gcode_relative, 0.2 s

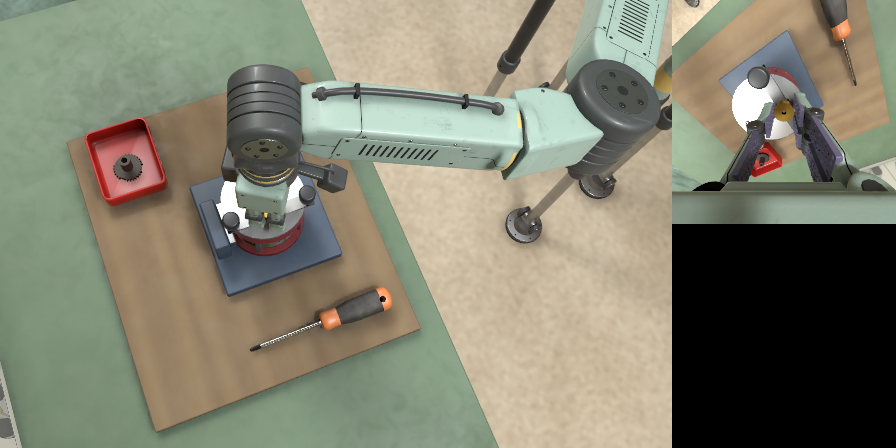R 822 102 932, 0 0 -100, 62 79 0, 23. Base. Camera 941 377 1752, -21 -25 -95, -88 48 7

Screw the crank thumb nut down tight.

G91 G1 X0.0 Y0.0 Z0.0 A0.1 B0.0 C-25.7 S18.0
